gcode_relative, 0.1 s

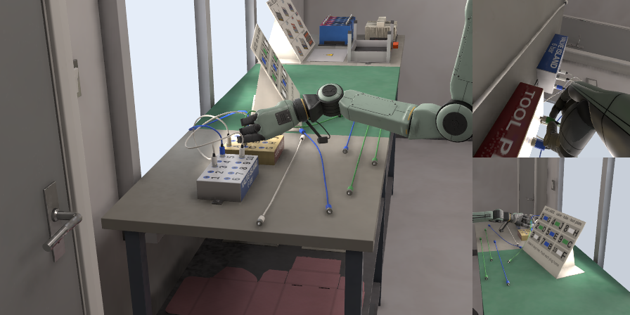R 690 -88 67, 85 -33 -40, 39 92 8, 0, tips 20 42 128, 25 67 131, 8 54 76, -14 52 67. Base. Camera 274 1637 673, 23 -91 -35, -97 -23 -4

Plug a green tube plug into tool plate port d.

G91 G1 X-0.6 Y-0.5 Z-3.3
